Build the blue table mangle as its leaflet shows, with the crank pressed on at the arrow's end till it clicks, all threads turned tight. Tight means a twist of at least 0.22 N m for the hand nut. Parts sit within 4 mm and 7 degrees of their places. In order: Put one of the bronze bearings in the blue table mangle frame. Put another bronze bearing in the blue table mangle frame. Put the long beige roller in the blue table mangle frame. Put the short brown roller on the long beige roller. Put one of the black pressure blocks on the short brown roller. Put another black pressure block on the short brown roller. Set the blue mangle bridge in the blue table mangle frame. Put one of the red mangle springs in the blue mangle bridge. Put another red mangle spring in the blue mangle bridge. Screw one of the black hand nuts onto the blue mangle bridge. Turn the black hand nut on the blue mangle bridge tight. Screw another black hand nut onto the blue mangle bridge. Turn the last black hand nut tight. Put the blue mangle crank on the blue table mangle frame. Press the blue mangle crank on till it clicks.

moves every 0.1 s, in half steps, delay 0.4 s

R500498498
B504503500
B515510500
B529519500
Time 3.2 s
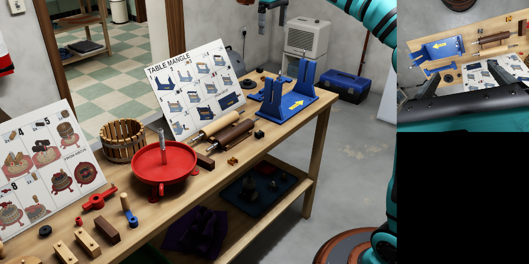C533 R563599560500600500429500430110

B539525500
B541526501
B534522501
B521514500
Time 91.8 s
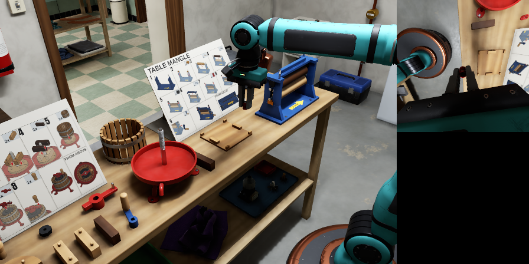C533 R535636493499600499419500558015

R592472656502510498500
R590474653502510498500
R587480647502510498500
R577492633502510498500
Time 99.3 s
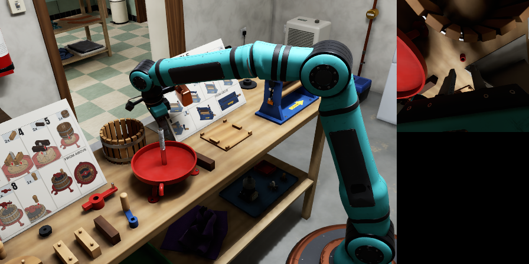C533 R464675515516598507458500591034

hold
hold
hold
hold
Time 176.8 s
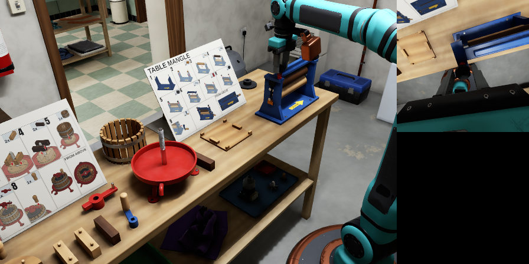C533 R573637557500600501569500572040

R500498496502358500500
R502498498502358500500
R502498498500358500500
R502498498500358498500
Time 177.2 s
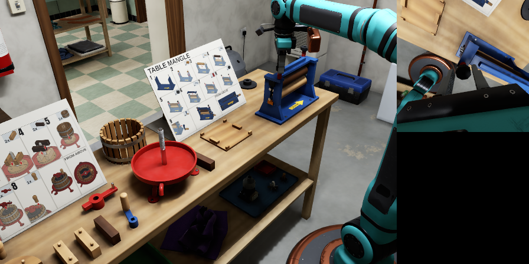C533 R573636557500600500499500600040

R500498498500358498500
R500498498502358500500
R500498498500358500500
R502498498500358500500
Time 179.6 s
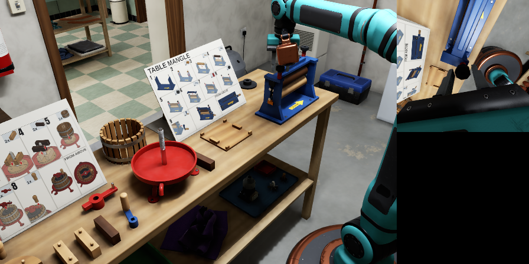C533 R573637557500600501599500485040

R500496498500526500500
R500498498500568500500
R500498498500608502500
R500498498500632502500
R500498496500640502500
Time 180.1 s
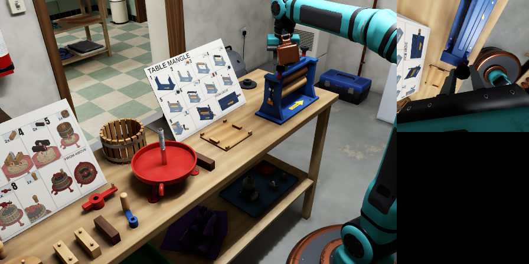C533 R573637556500600501599500486030

R500498496500642502500
R502498496500642502500
R502498496502642502500
R502498496502642502500
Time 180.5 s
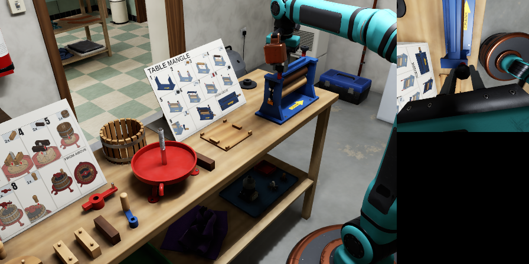C533 R573637557500600501582500442030

R502498496502642502500
R502498496502642502500
R502498494502642502500
R502498494502642502500
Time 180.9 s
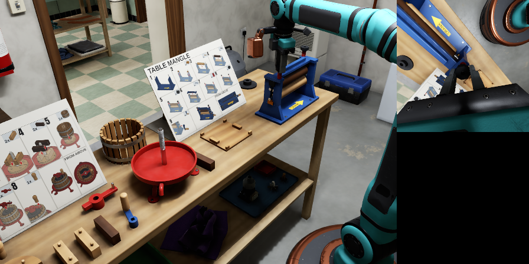C533 R573637557501600500515500401030

R502498494502642502500
R500498494502642502500
R500498494502642500500
R500498494502642500500
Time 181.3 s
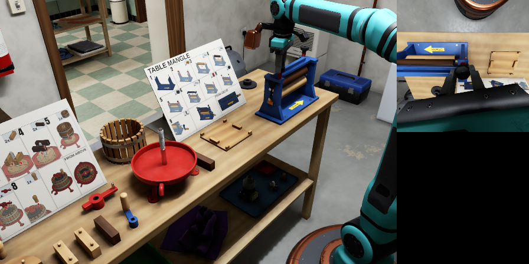C533 R573637557500600500439500421030

R500498494500642502500
R500498494500642502500
R500498494500642502500
R500498494500642502500
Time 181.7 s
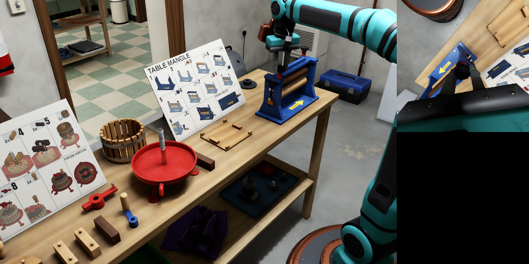C533 R573637557500600501401500489030

R498498494502642502500
R498498494502642502500
R498498494502642502500
R498498494502642502500
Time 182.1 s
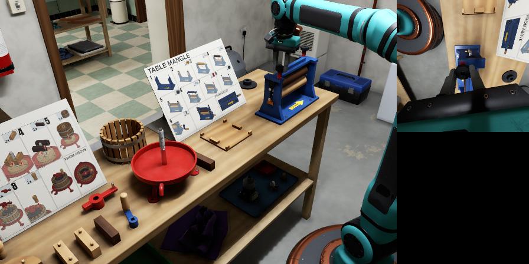C533 R573637557500600501423500564030

R498498496502642502500
R498498496502642502500
R498498496502628502500
R498498496502588502500
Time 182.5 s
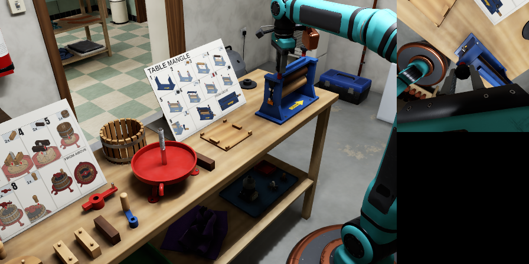C533 R573637557501600501493499600030

R498498496502546502500
hold
hold
hold
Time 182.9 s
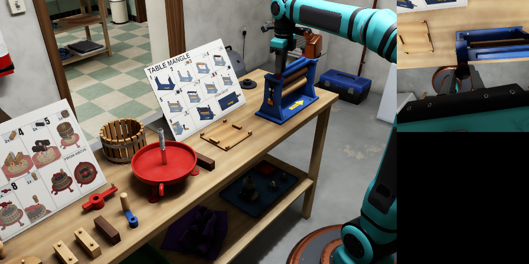C533 R573637557501600500566499575030

R500498498500500500500
hold
hold
hold
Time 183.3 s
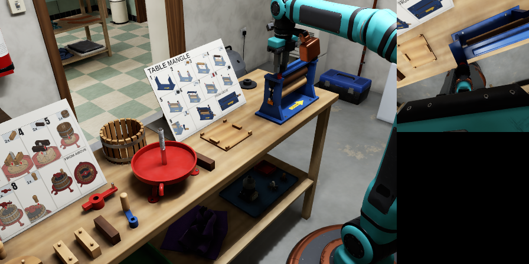C533 R573637557501600500580499560030

hold
R500498498500500500510
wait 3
R500498496502476502500
R500498496502436502500
R500496496502396500500
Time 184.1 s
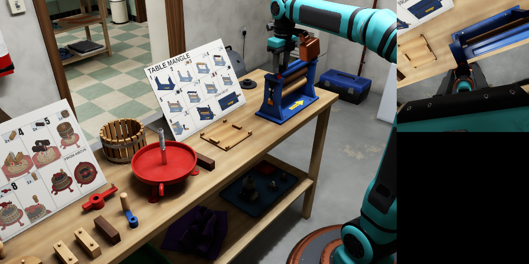C533 R573637557501600500580499560040

R500496498502370500500
R500496498500362498500
R500498498500358498500
R500498498500358498500
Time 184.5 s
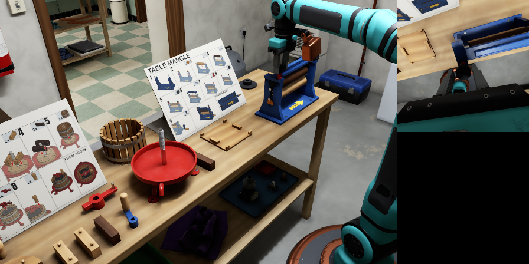C533 R573637556500600501567500574040

R500498498502358500500
R500498498502358500500
R500498498502358500500
R500498498500358498500
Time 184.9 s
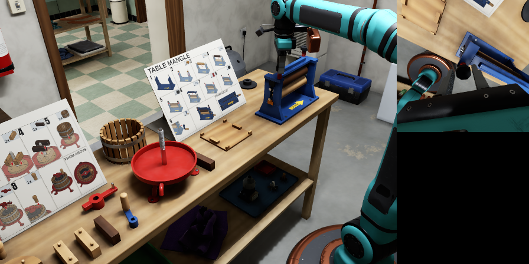C533 R573637556500600500497500600040

R502498498500358498500
R502498496500358498500
R502498496502358500500
R500496496500358500500
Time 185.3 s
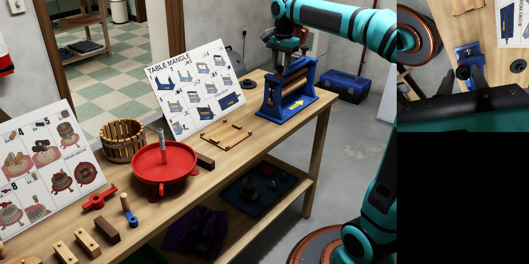C533 R573637556500600501426499567040

R500496498500358500500
R500496498500358500500
R502498498500358500500
R502498498500358500500
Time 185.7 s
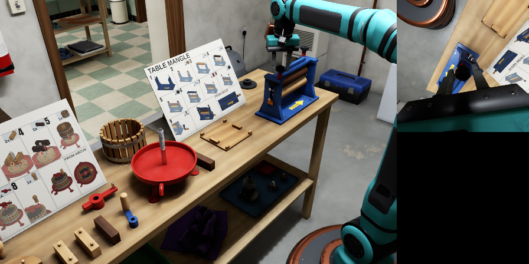C533 R573637556500600501400500492040

R502498498500358500500
R500498498500358500500
R500498498500358498500
R500498498500358498500
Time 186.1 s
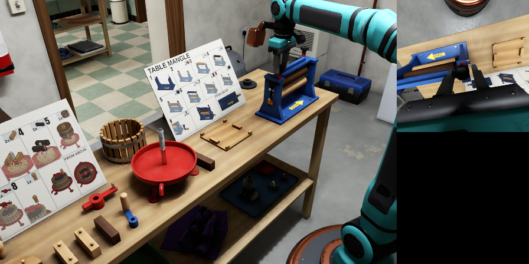C533 R573637556500600501436501423040

R500498498500358498500
R500498498500358498500
R502498498500358498500
R502498498500358498500
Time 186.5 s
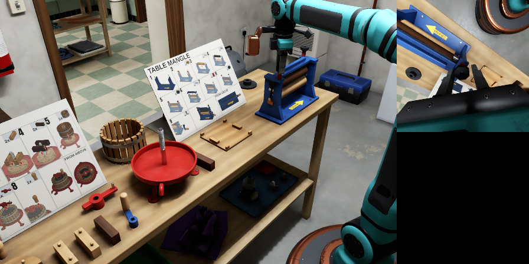C533 R573637556500600501512501401040

R502498498500368498500
R500498498500408500500
R500496498500450500500
hold
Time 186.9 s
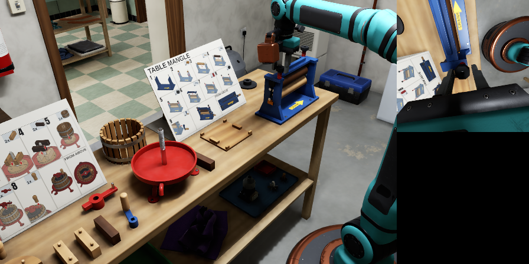C533 R573637556500600502580501440040

R500498498500496498460
R500498498
hold
hold
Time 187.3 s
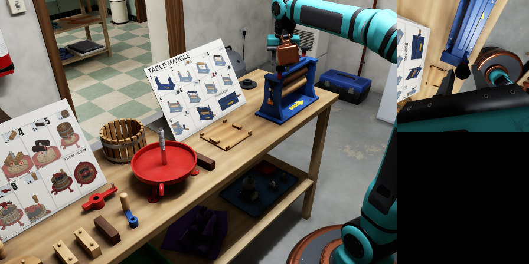C533 R573637556499600501599501486040

R500498498500510500500
R500498498500550500500
R500498498500592502500
R500498498500626502500
R500498498500638502500
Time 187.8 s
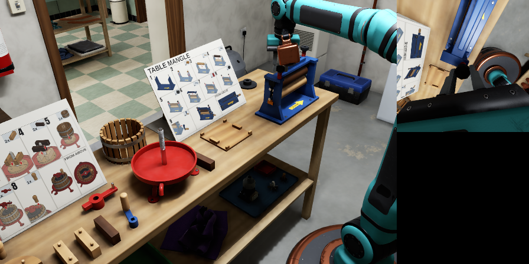C533 R573637556500600501599500487030

R502498498500642502500
R502498498500642502500
R502498496500642504500
R502498496500642504500
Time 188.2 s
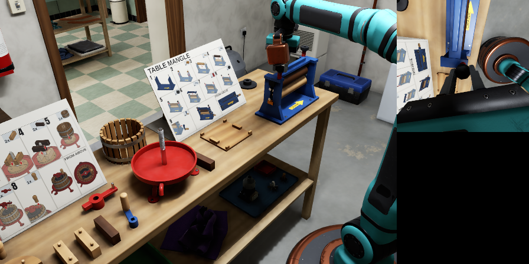C533 R573637556500600501586500449030

R502498496502642504500
R502498496502642502500
R502498494502642502500
R502498494502642502500
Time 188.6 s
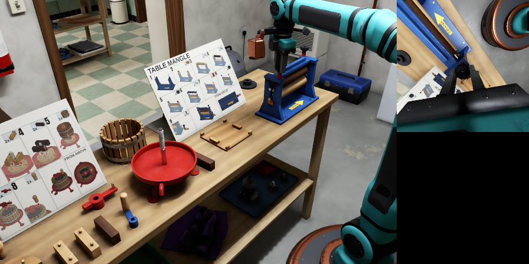C533 R573637557501600501523501403030

R502498494502642502500
R502498494502642502500
R502498492500642502500
R500498492500642502500
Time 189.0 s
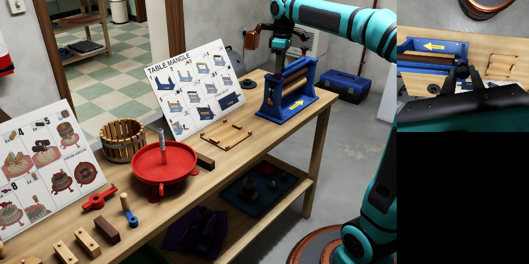C533 R573637557500600500446501416030

R500498492500642502500
R500498492500642502500
R500498492500642502500
R498498492500642502500
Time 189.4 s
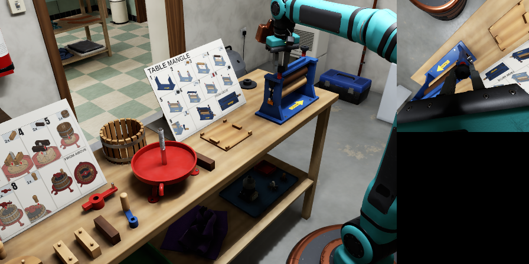C533 R573637557500600501402500480030

R498498492500642502500
R498498494500642504500
R498498494502642504500
R496498494502642504500
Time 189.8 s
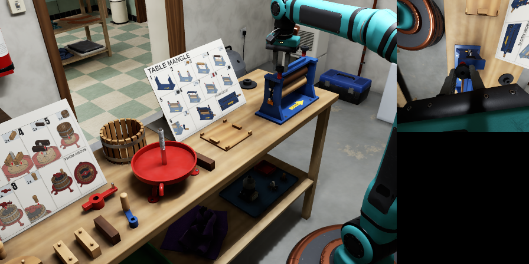C533 R573637557501600501418500557030

R496498494502642502500
R496498496502642502500
R496498496502640502500
R498498496502606502500
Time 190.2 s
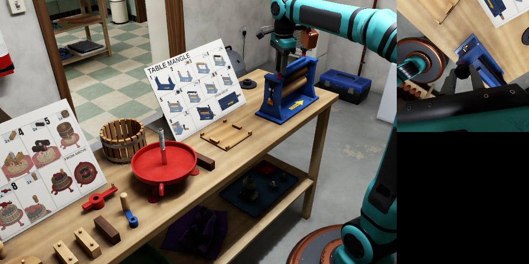C533 R573637557501600501484500599030

R498498498502562502500
R498498498502524502500
hold
hold
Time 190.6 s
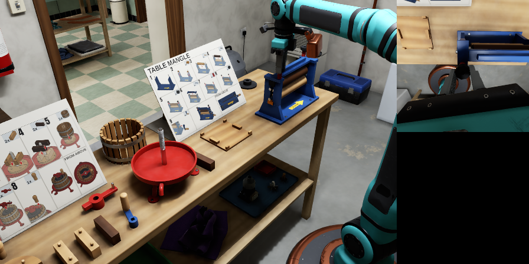C533 R573637556501600500560499580030

hold
R500498498500500500500
hold
hold
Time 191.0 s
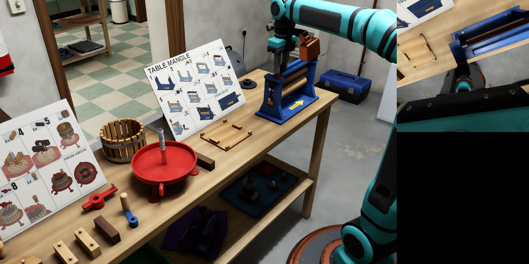C533 R573637556501600500580499561030

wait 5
R500498498500500500510
hold
hold
hold
R502498498502496500500
R500498498502462502500
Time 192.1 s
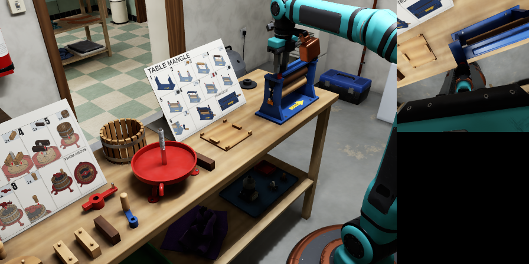C533 R573637556501600500580499560040

R498498498502422502500
R498498498500386500500
R500498498500370500500
R500498496500362498500
R500498496502360500500
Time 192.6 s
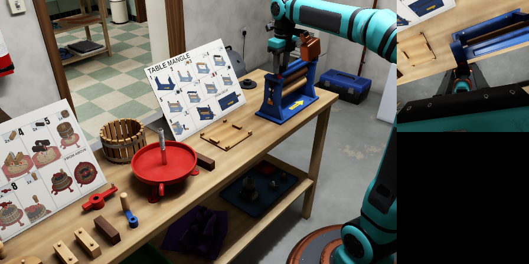C533 R573637556500600501574499568040

R500498496502358500500
R500496498502358500500
R502496498500358498500
R502496498500358498500
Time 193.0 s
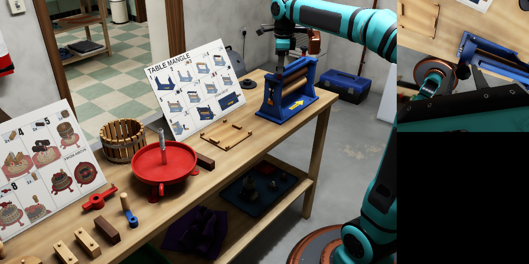C533 R573637556500600500511500599040

R500498498500358498500
R500498498502358500500
R500498498502358500500
R502498498500358500500
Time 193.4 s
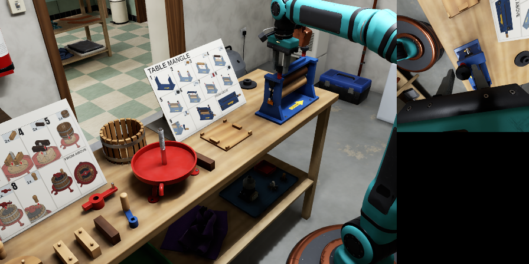C533 R573637556500600501436500577040

R502498498500358500500
R500498498500358500500
R500498498500358500500
R500498498500358500500
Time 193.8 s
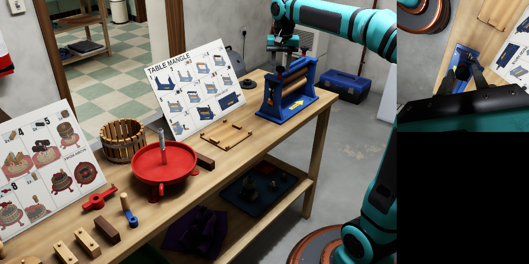C533 R573637556500600501400500507040

R502498498500358498500
R502498498500358500500
R502498498500358500500
R500496498500358500500
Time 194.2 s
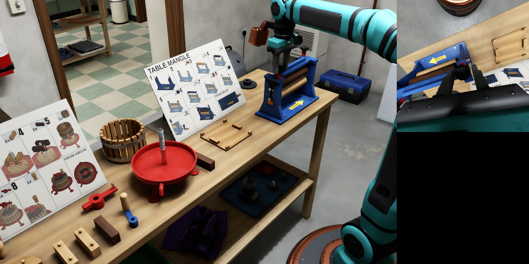C533 R573637556500600501426501433040

R500496498500358498500
R500496498500358498500
R500498498500358498500
R500498498500358498500
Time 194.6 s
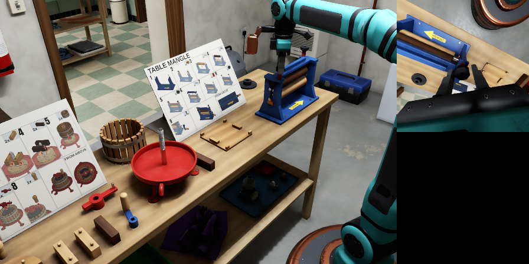C533 R573637556500600501497501400040

R500498498500358498500
R502498498500378498500
R502498498500420500500
hold
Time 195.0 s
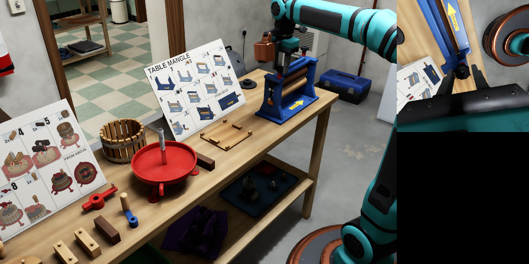C533 R573637556500600501570501429040

R500498498500488500500
R500498498500498498460
hold
hold
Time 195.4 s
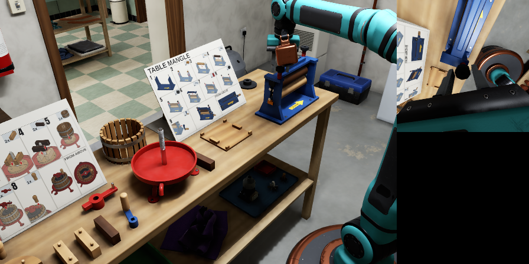C533 R573637556500600501599501484040

hold
R500498498500520500500
R500498498500562500500
R500498498500604502500
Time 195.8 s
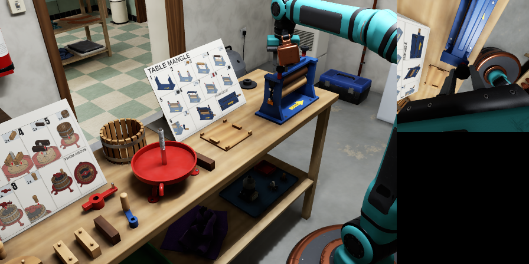C533 R573637556500600501599500487031

R500498498500630502500
R500498496500640502500
R500498496500642502500
R502498496500642502500
R502498496502642502500
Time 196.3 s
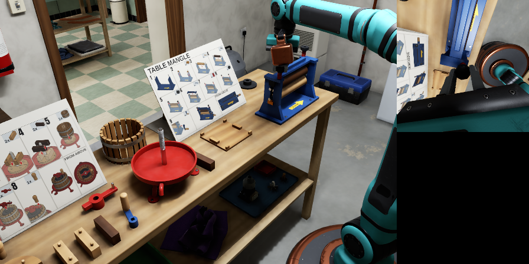C533 R573637557500600501592500461030

R502498496502642504500
R502498496502642504500
R502498496502642502500
R502498494502644502500
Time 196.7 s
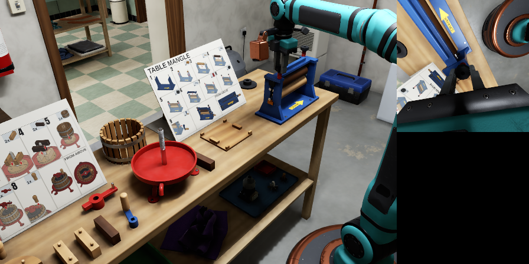C533 R573637557501600501537500407030

R502498494502644502500
R502498494502642502500
R502498494502642502500
R500498494500642502500
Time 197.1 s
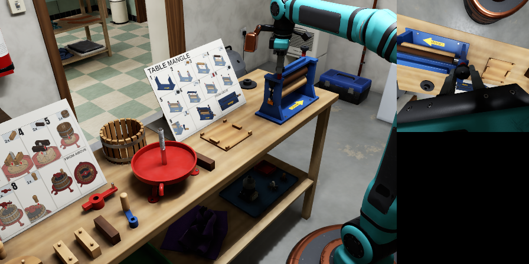C533 R573637557500600500459500409030

R500498494500642502500
R500498494500642502500
R500498494500642502500
R500498494500642502500
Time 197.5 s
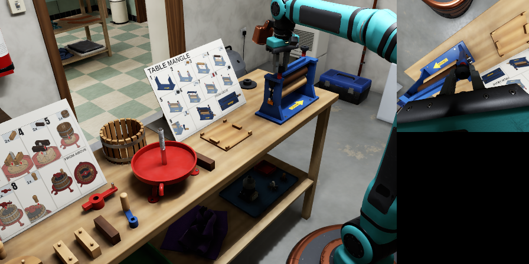C533 R573637557500600501406500467030

R500498494500642502500
R498498494500642502500
R498498494502642502500
R498498494502642502500
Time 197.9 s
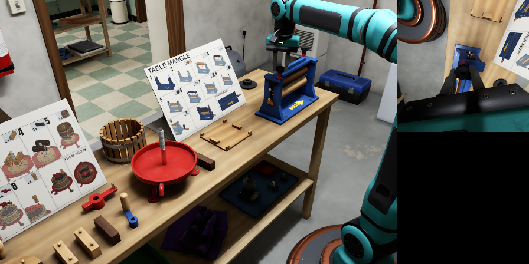C533 R573637557500600501411500545030

R498498494502642502500
R498498496502644502500
R498498496502644502500
R498498496502632502500
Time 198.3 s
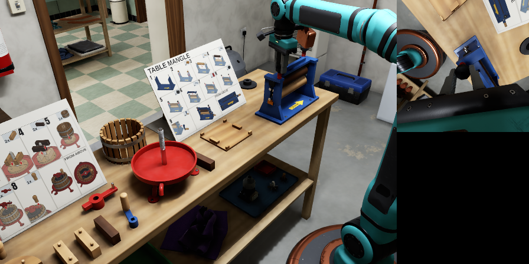C533 R573637557501600501471500596030

R498498496502592502500
R498498496502550502500
hold
hold
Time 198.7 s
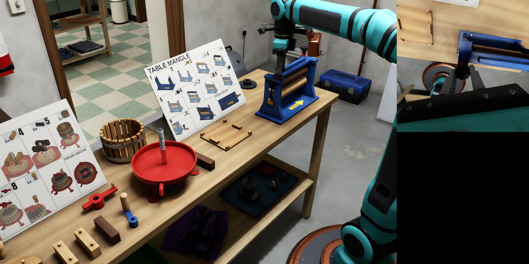C533 R573637557501600500549500587030

hold
R500498498500500500500
hold
hold
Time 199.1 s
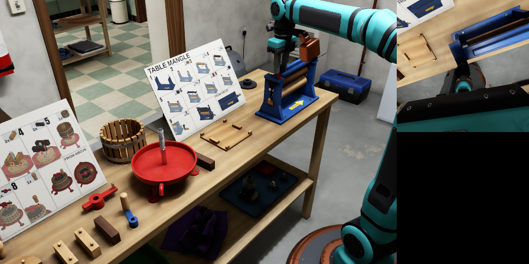C533 R573637557501600500580499560030

hold
hold
R500498498500500500510
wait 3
R500498498502480502500
R500498496502440502500
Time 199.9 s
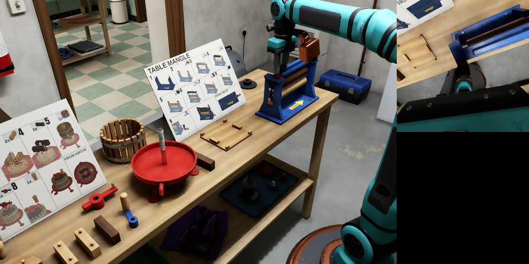C533 R573637557501600500580500560039

R500498496502400500500
R500498496502372500500
R500498498502360498500
R500496498502354500500
